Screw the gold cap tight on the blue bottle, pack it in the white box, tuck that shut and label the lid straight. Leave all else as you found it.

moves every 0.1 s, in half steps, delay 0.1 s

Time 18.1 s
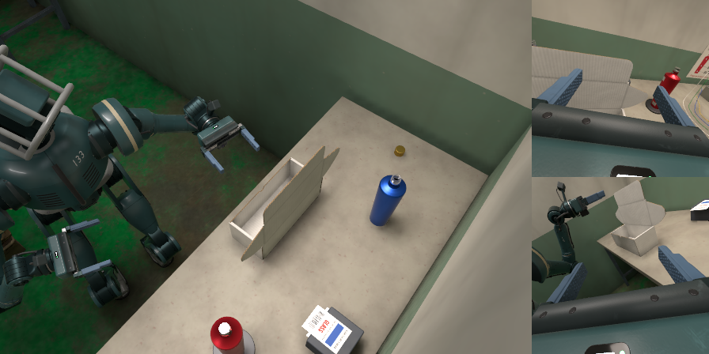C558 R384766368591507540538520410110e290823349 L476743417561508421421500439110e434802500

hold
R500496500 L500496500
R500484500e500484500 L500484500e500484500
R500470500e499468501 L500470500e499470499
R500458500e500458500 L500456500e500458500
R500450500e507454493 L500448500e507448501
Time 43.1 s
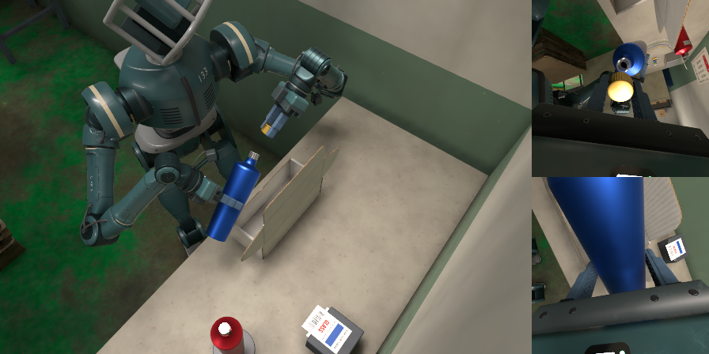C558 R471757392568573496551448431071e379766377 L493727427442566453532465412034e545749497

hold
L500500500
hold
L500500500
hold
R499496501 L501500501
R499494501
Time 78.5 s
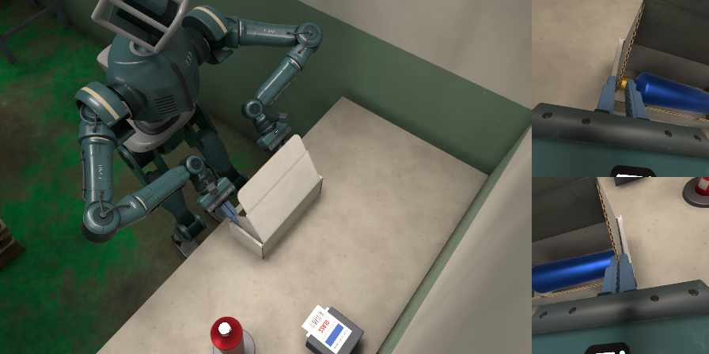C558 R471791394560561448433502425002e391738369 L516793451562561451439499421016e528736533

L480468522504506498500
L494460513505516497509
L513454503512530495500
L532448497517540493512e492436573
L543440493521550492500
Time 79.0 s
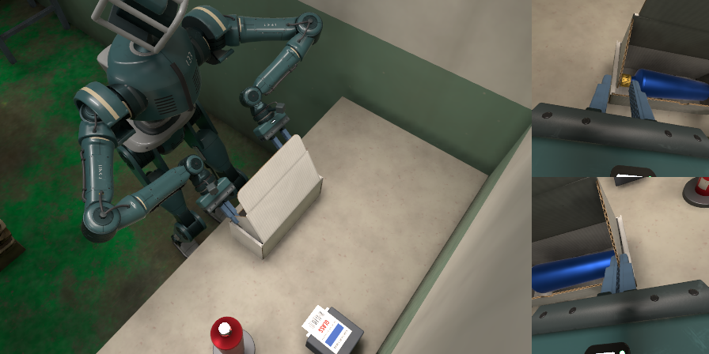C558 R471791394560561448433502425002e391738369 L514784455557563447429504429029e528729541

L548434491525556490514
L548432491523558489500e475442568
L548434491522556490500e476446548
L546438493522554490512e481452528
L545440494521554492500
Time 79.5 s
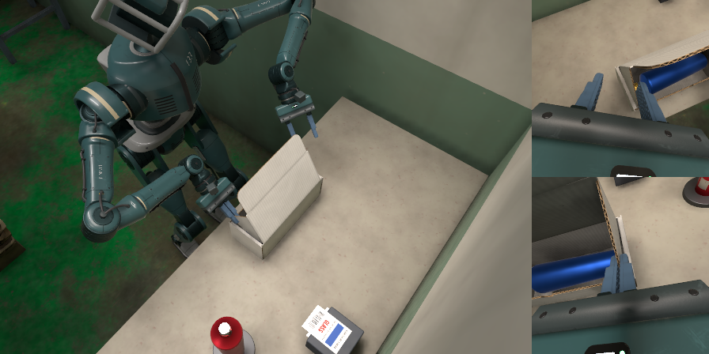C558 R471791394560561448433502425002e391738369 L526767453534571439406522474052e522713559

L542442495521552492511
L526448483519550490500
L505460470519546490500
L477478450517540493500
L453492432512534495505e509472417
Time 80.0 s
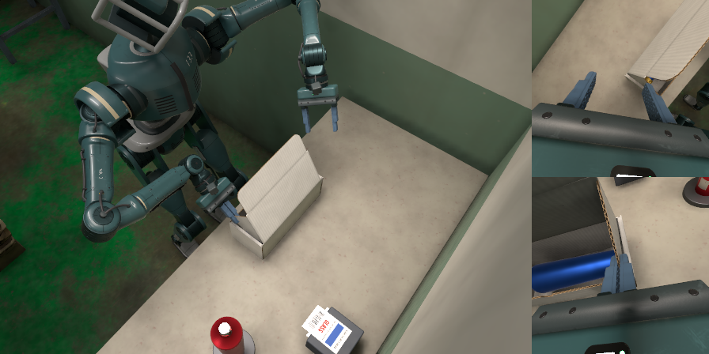C558 R471791394560561448433502425002e391737369 L535752448512581442408530523072e521705555

L443500423512530495500
L440502423511526494500
L442502427510524495500
L448502432508522497504
L458502447507518498500
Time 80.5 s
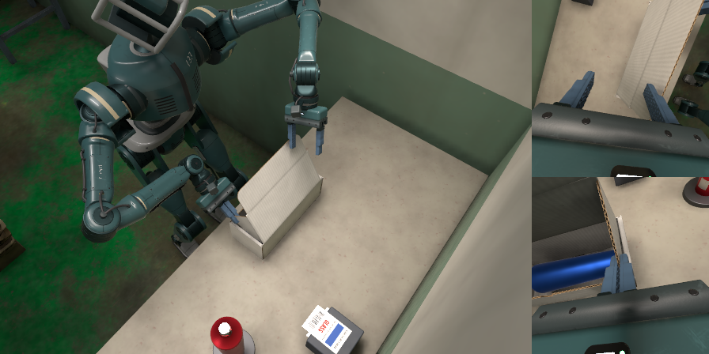C558 R471791394560561448433502425002e391737369 L520751429501587450420530551077e522699531

L469500462505514497500
L483502480
hold
hold
hold
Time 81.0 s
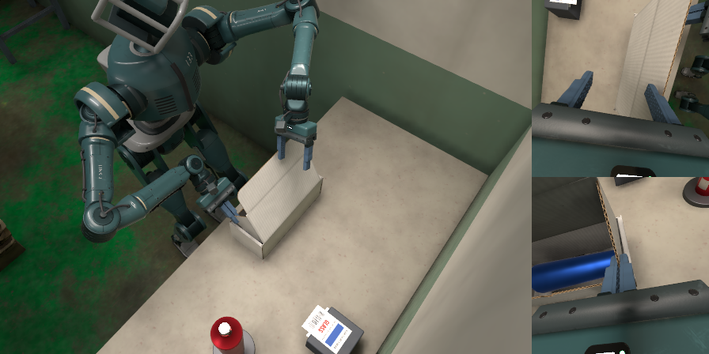C558 R471791394560561448433502425002e391737369 L513751420498589454426529561081e521698520

hold
hold
L490514515503500505500e501498508
L479532527506500511500
L478548528509500514500
L480562522515502516500
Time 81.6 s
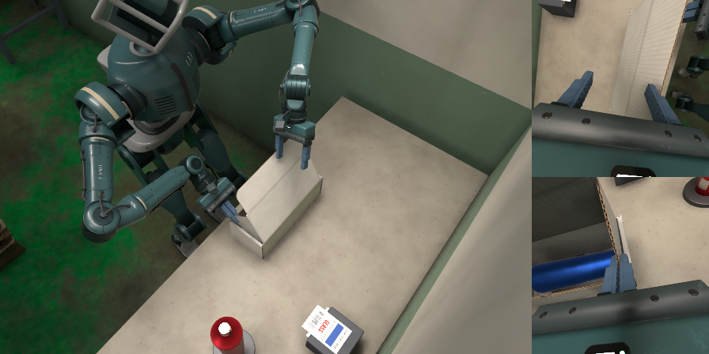C558 R471791394560561448434502425002e391738369 L511754422494589456425525561080e521699522

L484572518518502519500
L491576510520500520497
L495570503520500520500
L497558495517502520493
L495548490512502516500
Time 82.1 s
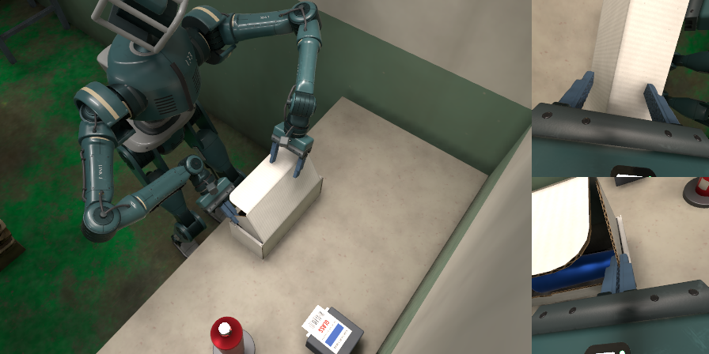C558 R471792394560561448434502425002e391738369 L506768426479592468422503563078e523708517

L496540489508500509491
L497530492498498496500
L501520493486498482493
L501514496482500478500e501480520
L501512499483500480493
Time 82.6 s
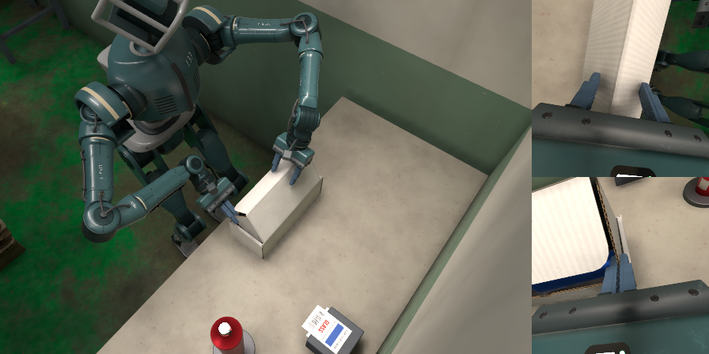C558 R471792394560561448434502425002e391738369 L505777425474593473422497563058e524712514

L503510497483500480500
L501510499485500481494
L503510497486500480500
L503510497487500481496
L503510497488500484500
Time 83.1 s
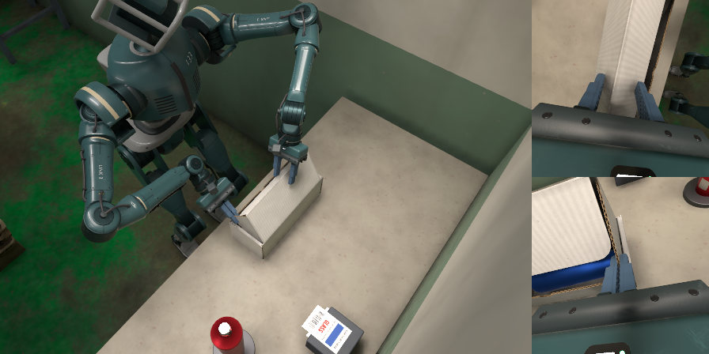C558 R471792394560561448434502425002e391738369 L506779424491591459424521562048e523707518

L501508499489500488500
L501508499494500492500
hold
hold
R500500500500500503512
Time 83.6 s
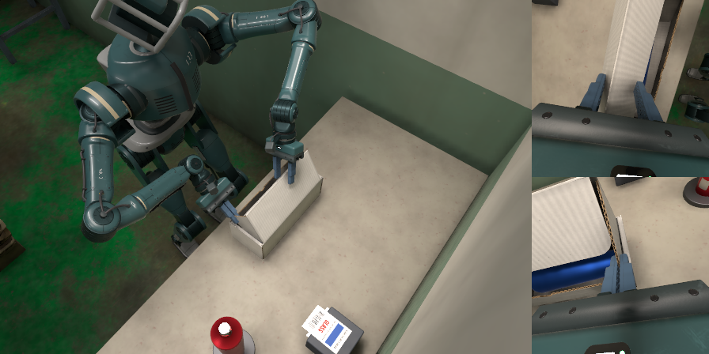C558 R471792394560561448434502425002e391738369 L507779424500587451427533559045e523705519

hold
hold
hold
R501502499
hold
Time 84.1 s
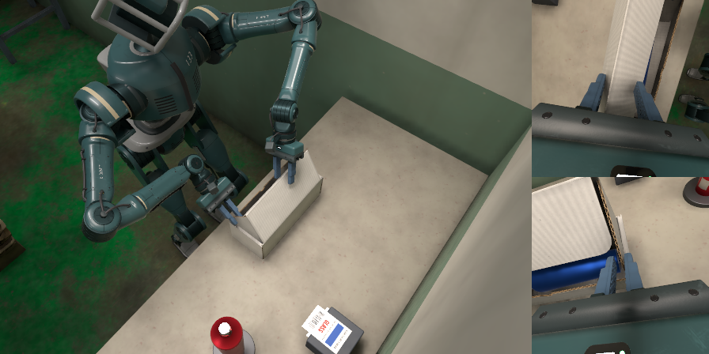C558 R471792394560561448434501425014e391737369 L507779424500587451427533559045e523705519

hold
L500500500
hold
hold
hold
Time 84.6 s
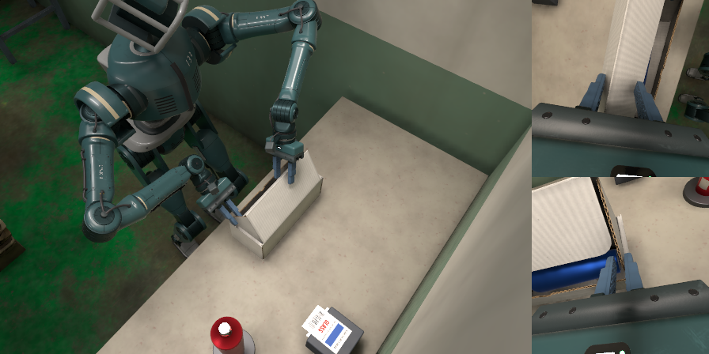C558 R472792394559561448434501425014e391737369 L507779424500588452427533560045e523705519

hold
R500498500 L501506499
R496494502501500499500 L500510500
R485484511
R470472516 L500510500500500500500
R451468502499498504500 L499514501495500493500
R442472475496496510500 L496522504489500485500
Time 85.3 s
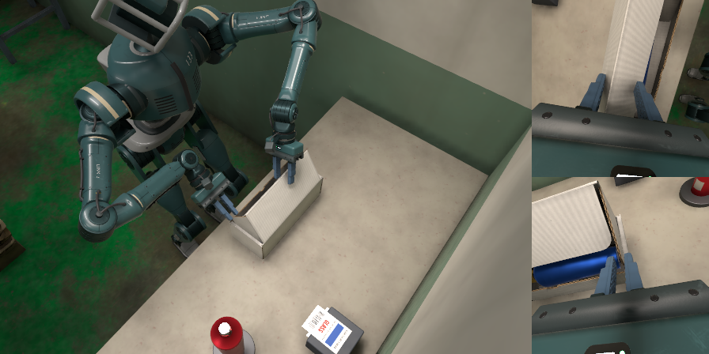C558 R467787397560562449434501425014e389736368 L506780424501587451427534559045e523705519

R467488441493486517500 L492526509484500478500
R501506418490476526503e429460499 L488530511480500474500e503504503
R524514406488468529500e451462502 L488534511477500472500e515542508
R533514409488462529500 L489536512477500472500
R536514414489460525500 L492534509477500472500
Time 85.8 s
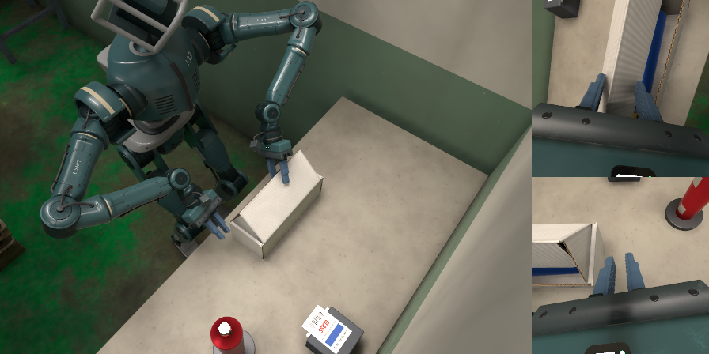C558 R463786378556569455452483414017e371728367 L503786426519574436438560551045e524708520

R536514423487458521506 L493532507480500477503
R540512434487456518500 L495524509494498495500
R543510442485456514506e524480500 L498516511512500513505
R545506449482458511500 L498510514521500524500
R546506457481462510506 L500510516525498530504e491448498
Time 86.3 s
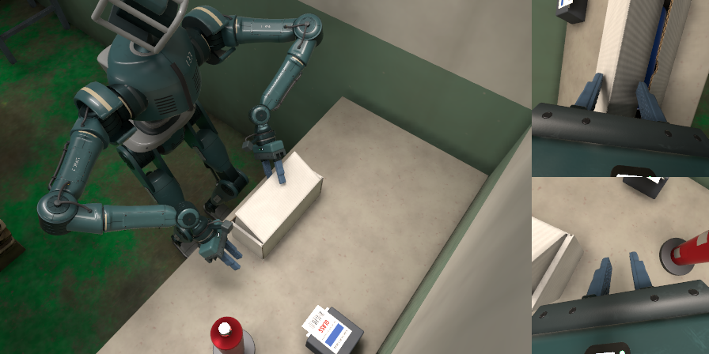C558 R474789359559574468492466406029e372723368 L501791429523570432442566548053e526719521

R547506462478464510500 L497510516526498531500e488446489
R547506462475466510505 L494514516525500530505e493464496
R547508462474470514500e551502502 L488524516522500527500e495488493
R547506462473472516506e553510504 L488532513518498522500
R544508459471476517500e557502508 L488536511
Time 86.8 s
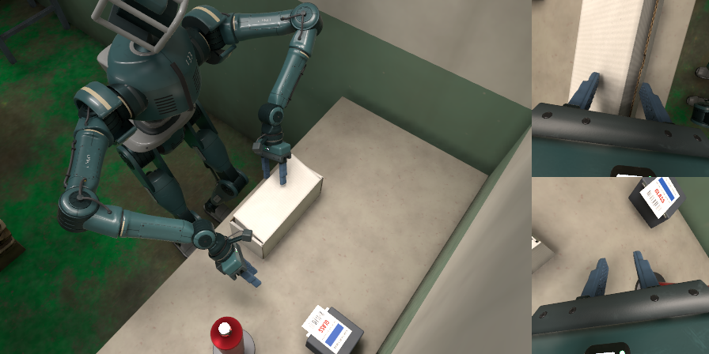C558 R487791348559575471525448418044e384719368 L499794432503585448429539559063e525709521

R543506458470478519504 L492536509504500504500
R539506462470480522500 L495530506
R533504468472484520500e550510512 L497524503
R524504476474486520500e536514510
R514504481478488518500 L497508503
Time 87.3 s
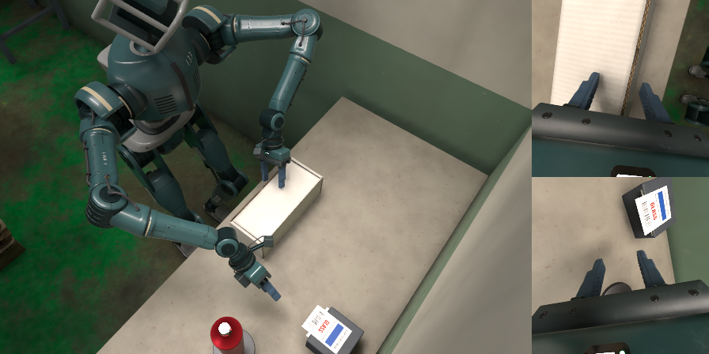C558 R497792338551576461549436441050e400720371 L498800433502586449428536559063e525713519

R509502490487494512500 L499490504
R503500497495498503503 L503466508504500504500
L520448520e500474543
L538446536504500504500e504482571
L557458553505500507500
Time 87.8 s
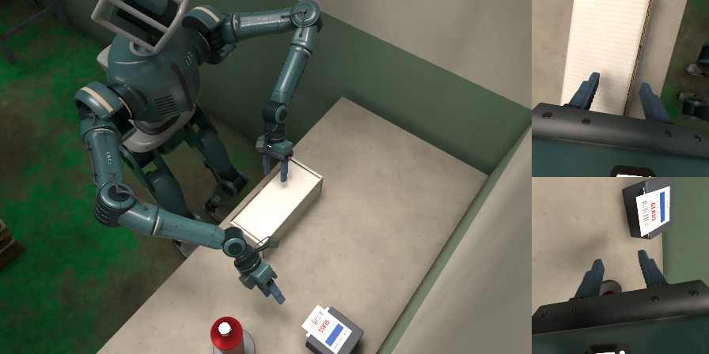C558 R498792336548576457556436448053e405721372 L501792437500587451427534560062e525709523

L569470561505500507497
L569478564505500507500
L563480558506500505500
L550482546506502505500
L535488533
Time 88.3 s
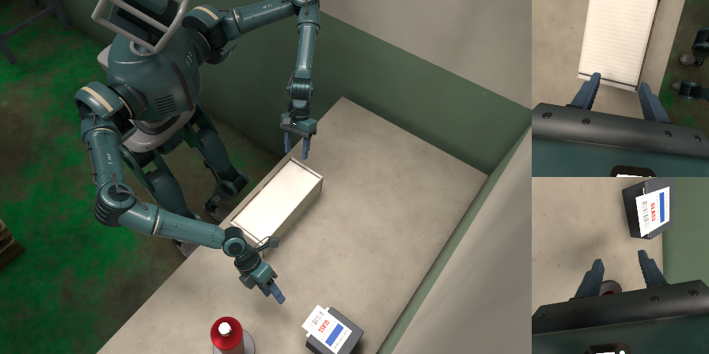C558 R498792336548576457556435448053e404721372 L518784452495589455425526561059e525710546

L519496517501500501500
hold
hold
hold
hold
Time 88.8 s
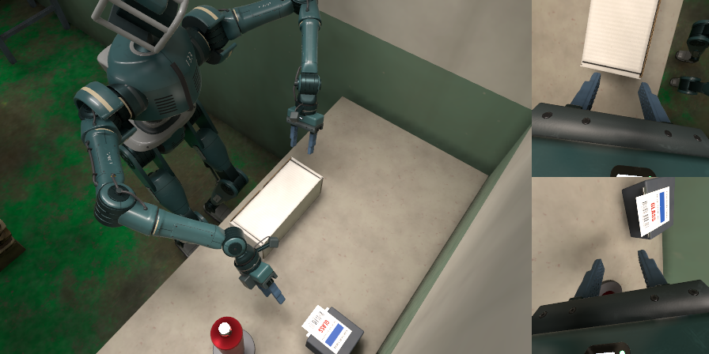C558 R498792336548576457556435448053e404721372 L522783456493590456425524562059e524711551

B501500500
B510500503
B524501506
B538502510
B543502511
R501502499 B538502509
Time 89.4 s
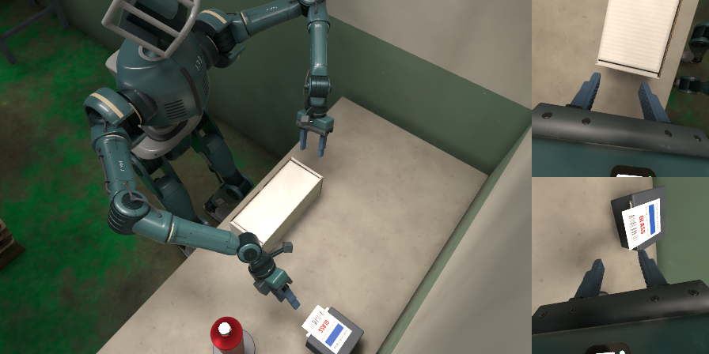C558 R511792331549576458557435449053e414721367 L532783451494590456424525560059e530711548

B523501506
hold
hold
hold
hold
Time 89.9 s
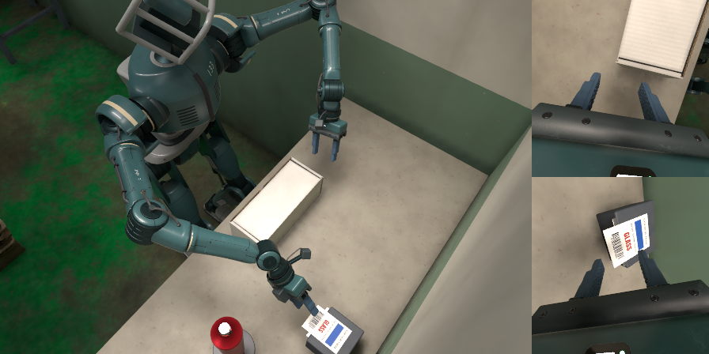C558 R520792328550576459558435450053e425721360 L539783448495590456423524559059e538711544

hold
hold
hold
R511514494
R520526486500502500497
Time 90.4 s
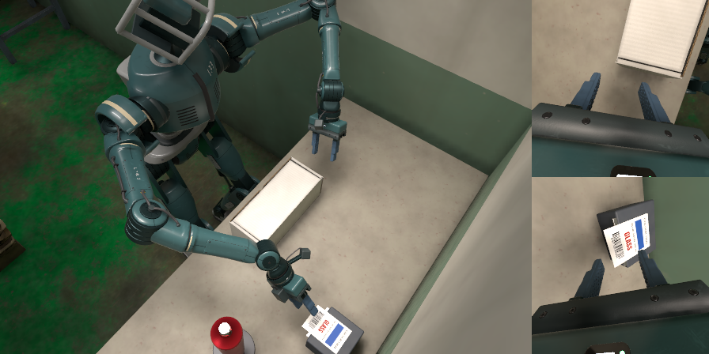C558 R520792328550576459558435450053e425721361 L539783448495590456423524559059e538711544

R523530486
R520526486499500501496
R516524488
R513520488500500500482
R508510494
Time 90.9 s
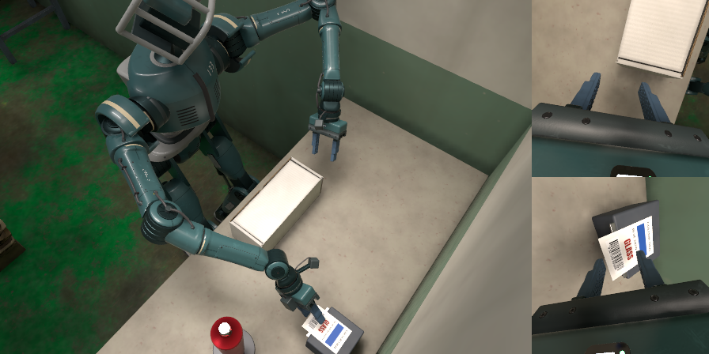C558 R526800324548577458558436450044e432728364 L539783448495590456423524559059e538711544

R505498494499500499474
R507484495
R505482497499500499478
R500486500
R497494500
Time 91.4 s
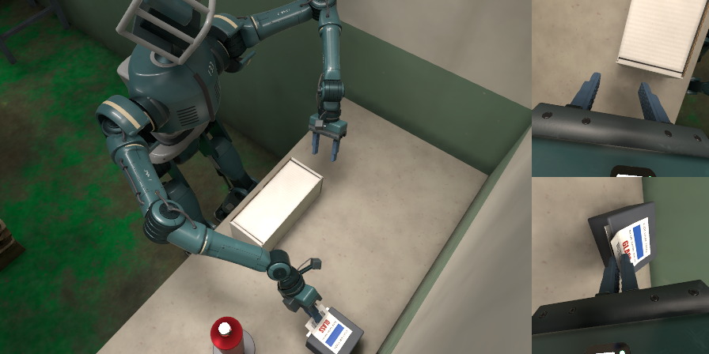C558 R527798323549576458558435450002e433728364 L539784448495590456423524559059e538711544

hold
R500500500
hold
hold
R493480505
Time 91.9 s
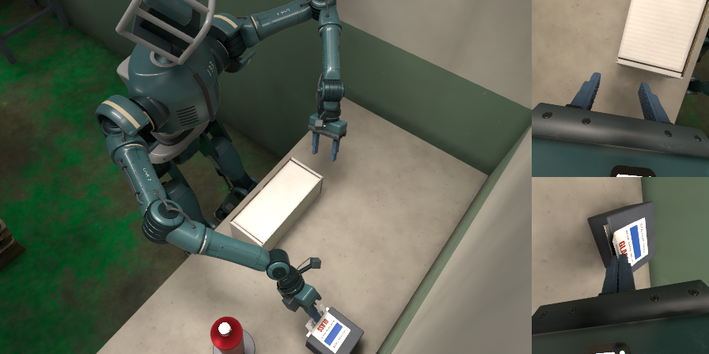C558 R526797323549576458558435450000e433727364 L539783448495590456423524559059e538711544

R488460511
R482446514
R481440515
R478426518
R473414524501498501500e458444493
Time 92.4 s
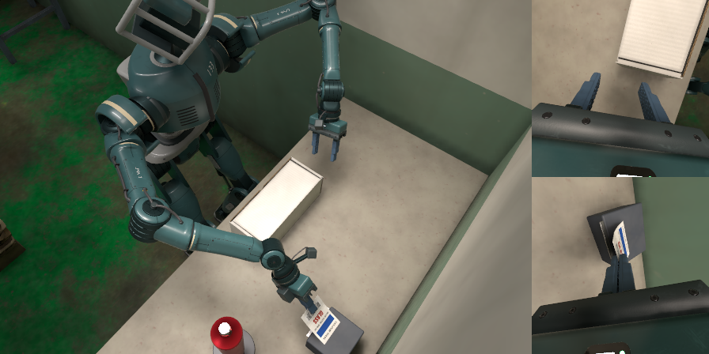C558 R522785327549576458558435450000e427720362 L539784448495590456423524559059e538711544

R471414539501490501500
R472424556500480500500
R477454578500464500500
R481484598501450501500
R483500607501442501500
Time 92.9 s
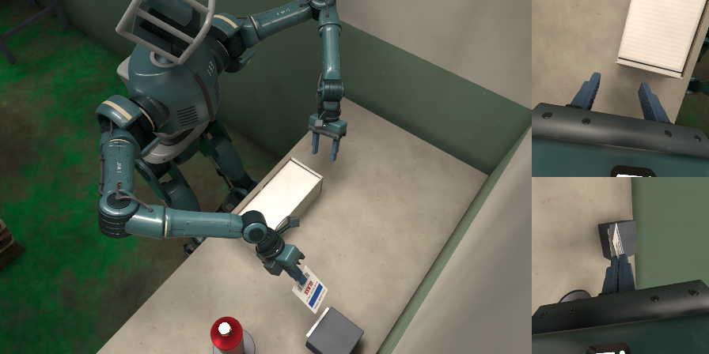C558 R515767342556576468567435463000e413709359 L539783448495590456423524559059e538711544

R483504610501440501500
R483506610503440500500
R481506612503440500500e480506496
R480506610501440501500
R480506610501440501500 L497502500500500500489
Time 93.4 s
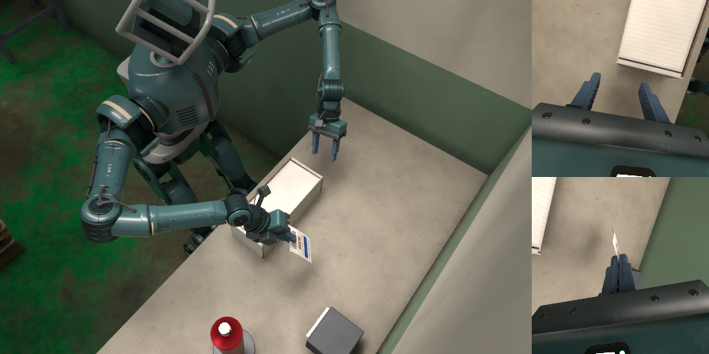C558 R511767372564577502576436503000e404710357 L539783448495590456423524559059e538711544

R479506612503438500500 L483504493499502507500
R476504609503440500500 L465506482498502514474
R475504604501442501500 L449510473497504519500
R478504598501446501500 L439512470497506521470
R480504583501454499500e529508504 L437512469496506523500
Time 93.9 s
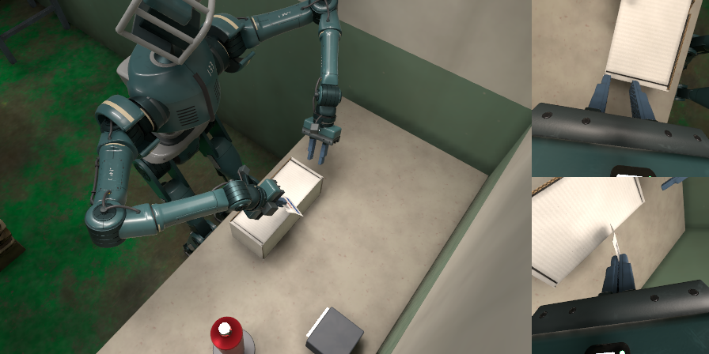C558 R505769401553577536564436543000e406715356 L530785444484588455422517561026e539713541

R483502568501462499500e526506504 L443510471496504523479
R489500549500472500500 L453508477497502519500
R492502533501482501500 L468506485499502513500
R495502517501490501500 L483502493499502507500
L494500498
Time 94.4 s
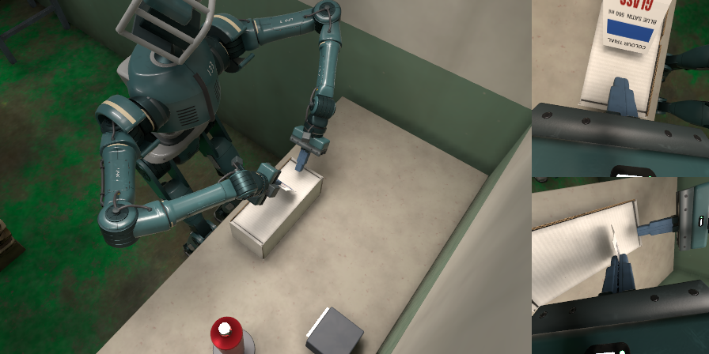C558 R502769415542577549550436558000e412717357 L518788438469583454422505563000e541717534

hold
hold
R501518499
R501534499500502500500
R494540492
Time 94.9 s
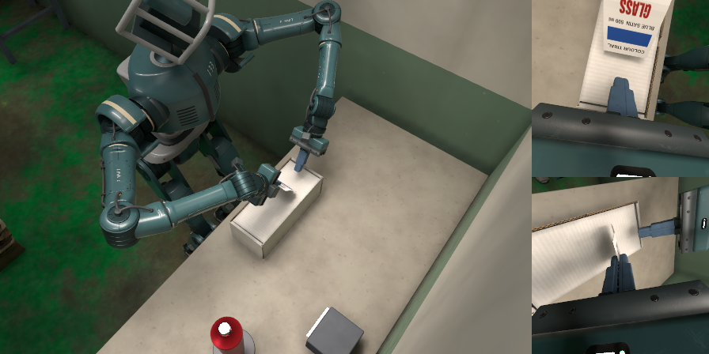C558 R502772415541577549549436559000e412718357 L517787438468583454422505563000e541717534

R485536484500502497500 L497502497
R482536478 L485506481
R482536478500500500500 L471510464
R484538478 L463514454500502500500e502488438
R486540482 L462516456e500490439
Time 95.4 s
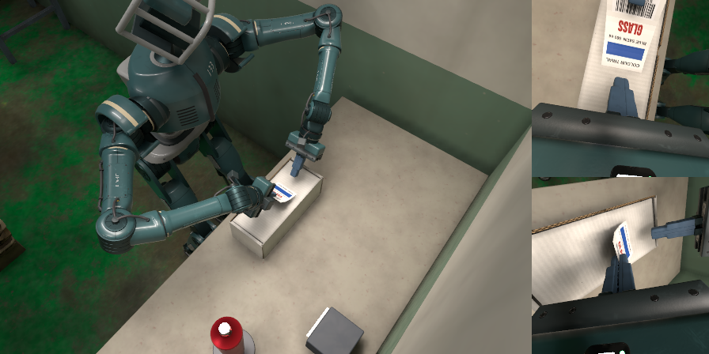C558 R498782411542576549550436558000e408723356 L513789432468583454422505563000e542717529

R489538488 L471518464
R493532493 L480520477
R496520496 L491514489
hold
hold
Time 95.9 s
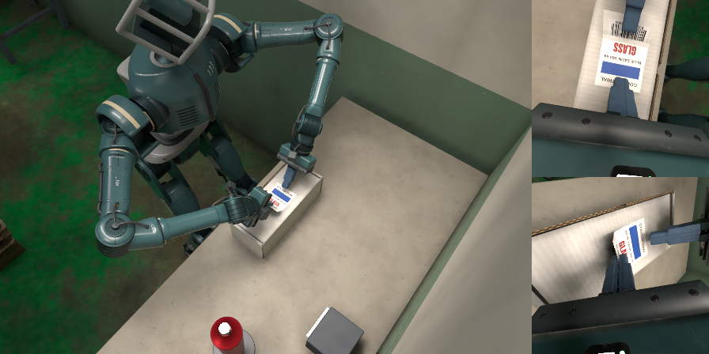C558 R496790408542577549550436558000e406728355 L507793426468583454423505563000e542717518

L500500500
hold
L498506496
L497512492
L496516489
L497514492
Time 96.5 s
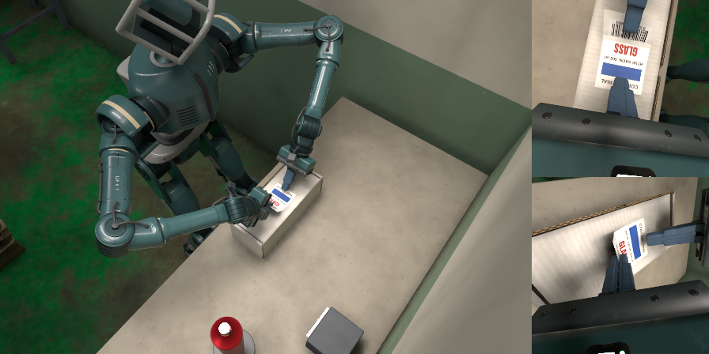C558 R496790408542577549550436558000e406728355 L507795424468583454423505563000e542717516

L498510496
L499508499
L499510499
hold
hold
R500500500501500501510
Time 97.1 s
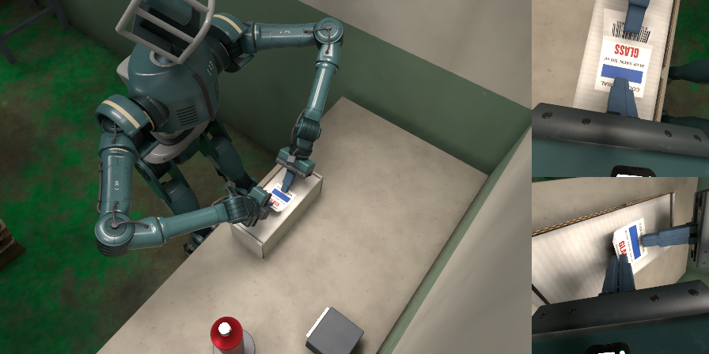C558 R496790408542577548550436559000e406727355 L507796424468583454423506563000e541718515

L499508499
hold
L500506500
R494502492
R483502477
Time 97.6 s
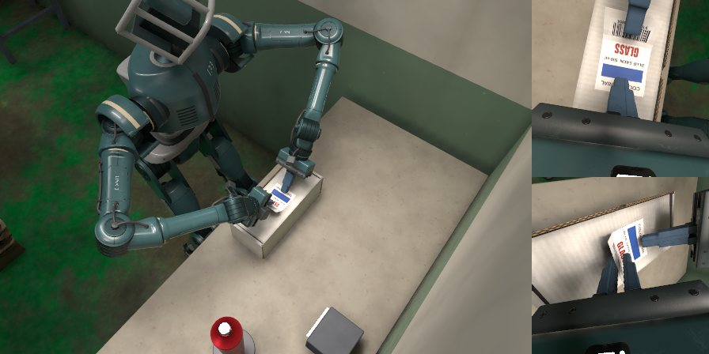C558 R496790408542577549550436558010e406728355 L507796423468583454423506563000e541718515

R472502465
R465500458e453500496
R459500450500500500497e443498498
R449496437e432502501
R440496429500500500490e424504505
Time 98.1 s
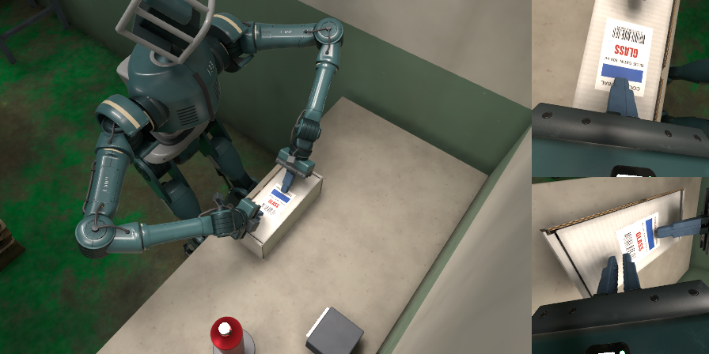C558 R486790397542577549550436558005e395728355 L507796423468583454423506563000e541718515

R439496427e425502509
R451504441 L500504500
R472518465
R491532489 L500506500
R503538503
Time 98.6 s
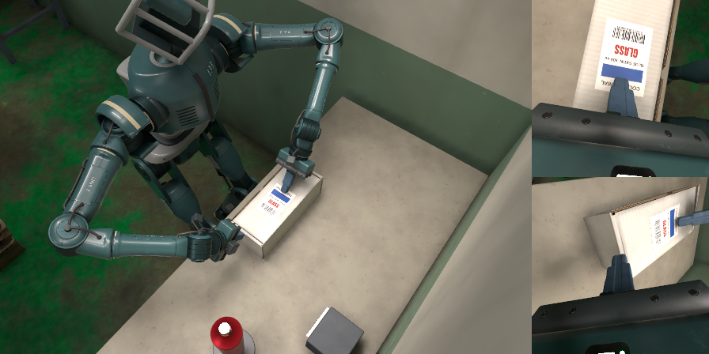C558 R474792382543576549550435558000e379729357 L507796423468583454423506563000e541718515

R508540509
R509536508
R506526505
R502514504
R501504501
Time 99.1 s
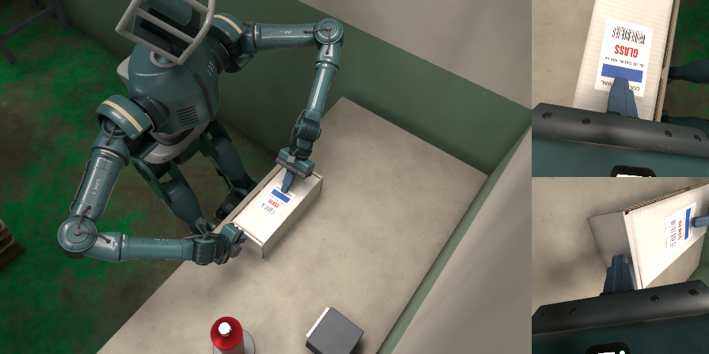C558 R475800384542577548550436558000e382732356 L507796423468583454423506563000e541718515

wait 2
L497506495
L488506484
L480506474
L474506472
L477506472
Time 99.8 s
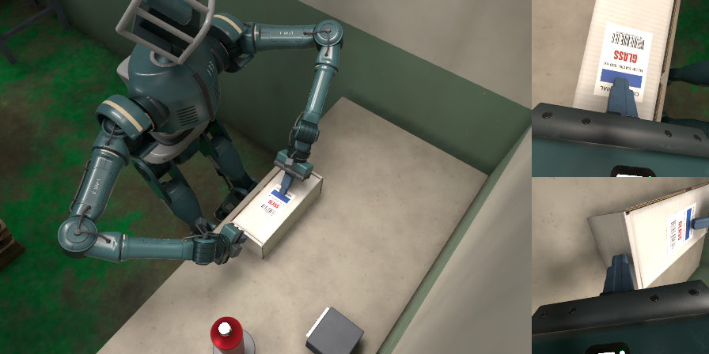C558 R475801384542577548550436558000e382733356 L505796421468583454423506563000e541718511

L475506470
L475506470
L477506469
L480504472
L477502472
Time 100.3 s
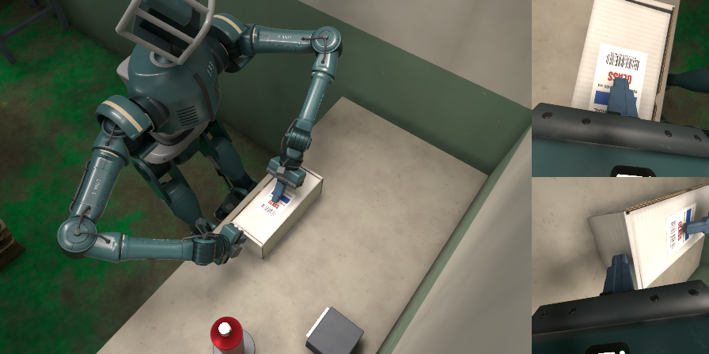C558 R475800384542577548550436558000e382733356 L499796414468583454423505563000e539717503

L478504473
L480504472500500500500
L478504473
L478504473
L483504477
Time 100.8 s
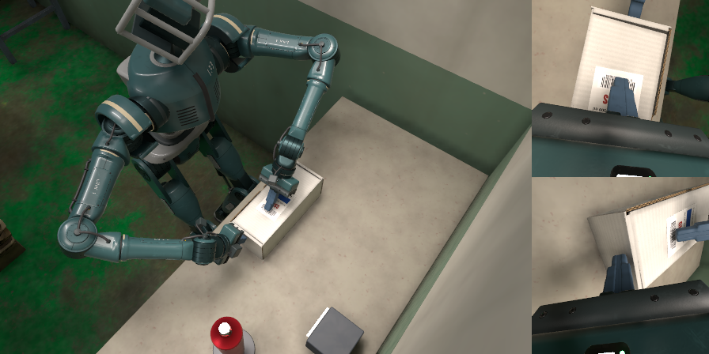C558 R475800384542577548550436558000e382732356 L493796407468583455423505564000e536717495

L491504489
hold
hold
hold
R499482499 L504484504
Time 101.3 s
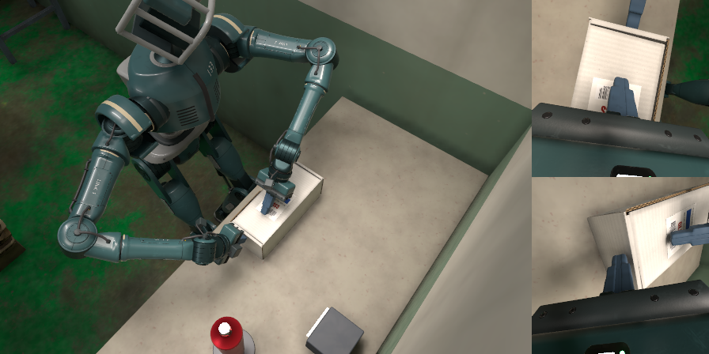C558 R475800384542577548550436558000e382732356 L491796404468583454423505564000e535717492

R494460498500500500514 L509462514500500500510
R490436499500500500500 L520448531499500499509
R485424502500500500537 L530448551500500500518
R482418511 L539456564
R480416517500500500540 L543464575500500500523
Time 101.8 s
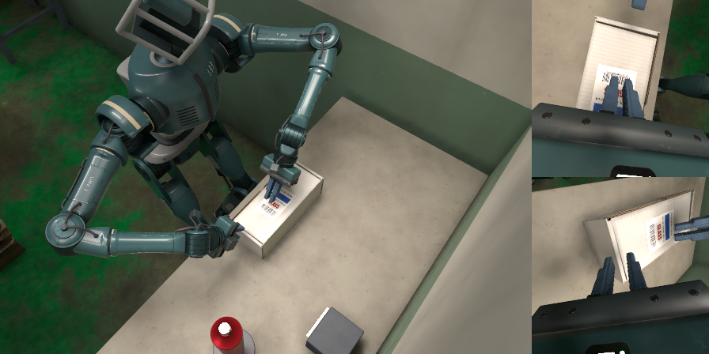C558 R473786385542577548550436558025e377729357 L496786413468583454423505563013e538712501

R480420520e474476509 L543470581e513490600
R481430518501498501532 L546470581500500500517e506494602
R485446514 L546472581e501500602
R491464510500500500500 L546470581500502500515e494506601
R495480506 L546470581e488510599
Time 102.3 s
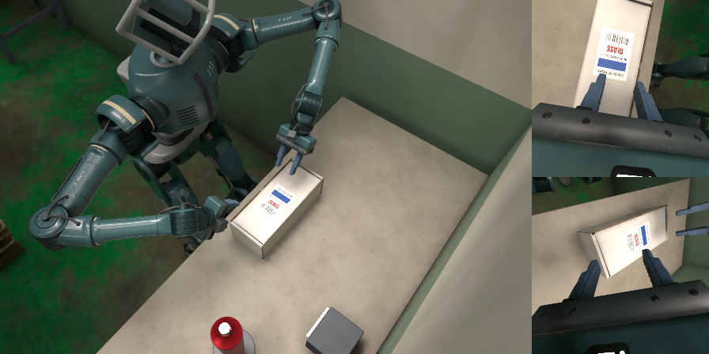C558 R468767389542576549550436558069e370724359 L508777434468583454423506563048e540711528

R499494501 L545470579501500501513e482512593
L543472575e477510586
L540476567501500499506
L532482552
L521486537
